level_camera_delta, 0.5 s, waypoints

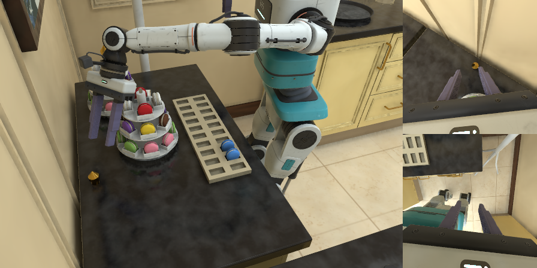R 98 458 1316, 0 100 0, -10 0 99, 50. L -270 561 659, -24 87 -43, -86 1 51, 50. Base. Camera 707, 0 64 77, 100 1 0

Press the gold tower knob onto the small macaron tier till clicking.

R500500500 L461572472496523504500
